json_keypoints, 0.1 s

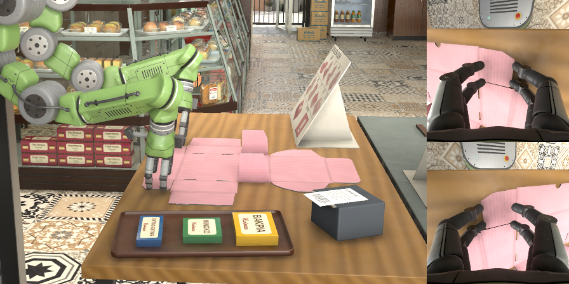R 412 -176 26, -11 34 -94, 5 94 33, 48, tips 18 -32 146, 18 32 146, -18 32 146, -18 -31 146. L 413 178 26, -12 -34 -93, -3 94 -33, 48, tips 18 32 147, 18 -32 147, -18 -32 147, -18 31 146. Base. Camera 651 -1790 571, -6 96 -27, 100 6 0
{"right": {"points": [425.2, -215.8, 138.7, 410.4, -207.6, 15.1, 413.5, -143.5, 37.7], "thumb": [18.3, -32.2, 146.1], "index": [18.4, 31.9, 146.1], "middle": [-18.4, 31.9, 146.1], "ring": [-18.4, -31.4, 146.0]}, "left": {"points": [427.2, 218.5, 138.5, 411.5, 210.0, 15.1, 413.7, 146.3, 37.8], "thumb": [18.4, 32.1, 146.6], "index": [18.4, -31.5, 146.8], "middle": [-18.4, -31.7, 146.8], "ring": [-18.4, 30.9, 146.1]}, "base": [0.0, 0.0, 0.000]}

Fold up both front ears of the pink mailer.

{"right": {"points": [425.0, -208.4, 138.4, 410.1, -199.2, 14.8, 413.2, -135.0, 38.1], "index": [18.4, 32.2, 146.2], "middle": [-18.4, 32.2, 146.2], "ring": [-18.4, -31.6, 146.4]}, "left": {"points": [426.6, 211.5, 137.1, 410.8, 201.6, 13.8, 413.6, 138.2, 37.1], "thumb": [18.4, 31.5, 147.1], "index": [18.4, -31.4, 146.4], "middle": [-18.4, -31.9, 147.1], "ring": [-18.4, 31.5, 146.4]}, "base": [0.0, 0.2, 0.000]}
